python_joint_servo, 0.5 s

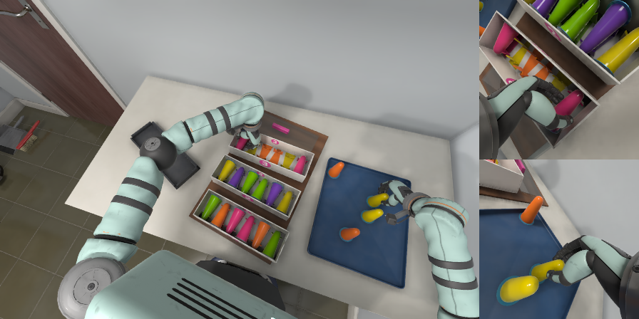R joints 29 63 -1 109 86 -89 40, 538 -368 69, -1 0 -100, 98 21 -1, 17, tips 13 24 104, 18 54 105, 3 54 105. L joints 93 31 -71 58 118 -104 -22, 619 117 44, 9 58 -81, 14 79 59, 34, tips 11 -16 104, 18 -62 105, 3 -62 105. Torso joints 159. Base. Camera 237 -29 760, 39 17 -91, 31 -95 -5
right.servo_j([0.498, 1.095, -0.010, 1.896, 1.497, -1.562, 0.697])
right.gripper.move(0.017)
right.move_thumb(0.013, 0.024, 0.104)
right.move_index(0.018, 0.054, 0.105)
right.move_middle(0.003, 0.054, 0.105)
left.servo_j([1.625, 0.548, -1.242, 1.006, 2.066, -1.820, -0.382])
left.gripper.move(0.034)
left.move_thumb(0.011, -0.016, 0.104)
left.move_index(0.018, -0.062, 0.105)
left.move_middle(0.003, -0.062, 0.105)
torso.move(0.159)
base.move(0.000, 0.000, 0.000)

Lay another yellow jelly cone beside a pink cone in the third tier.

right.servo_j([0.558, 1.136, -0.036, 1.898, 1.576, -1.614, 0.762])
right.gripper.move(0.003)
right.move_thumb(0.014, 0.031, 0.102)
right.move_index(0.018, 0.049, 0.103)
right.move_middle(0.003, 0.051, 0.104)
left.servo_j([1.674, 0.553, -1.235, 1.034, 2.119, -1.870, -0.325])
left.move_thumb(0.011, -0.015, 0.104)
